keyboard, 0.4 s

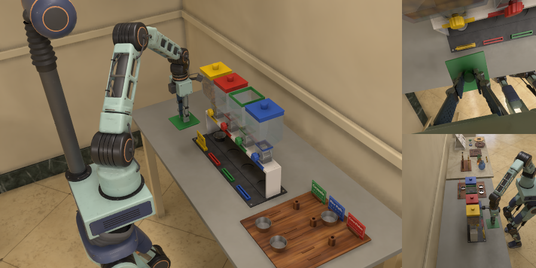R -150 998 1602, -2 100 1, 49 2 -87, 27. Base. Camera 1945, -4 57 82, 100 8 0

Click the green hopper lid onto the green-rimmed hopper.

> d27 r89 s15 x27
